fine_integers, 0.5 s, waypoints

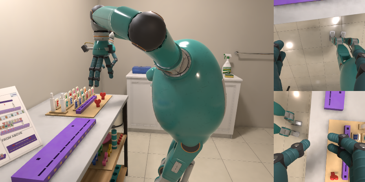R 466 -83 305, -9 41 -91, 96 29 4, 33, tips 0 -26 144, 12 23 146, -12 23 146. L 272 354 325, 0 0 -100, 0 -100 0, 126, tips 0 75 145, 12 -74 147, -12 -74 147. Base. Camera -80 1031 488, 29 -92 -27, -95 -30 0
46584,-8253,30530,-16506,-22466,-4130,3252,0,-2642,14449,1152,2320,14593,-1151,2320,14593,27177,35424,32484,31400,12,47,12610,0,7514,14545,1151,-7405,14655,-1152,-7405,14655,0,0,0

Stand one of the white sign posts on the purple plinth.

52433,-4304,25146,-21559,-16812,-7310,3984,0,-2915,14572,1152,2785,14677,-1151,2785,14676,27234,35402,32522,31411,26,8,12610,0,7514,14544,1151,-7405,14655,-1151,-7405,14655,19,3,1
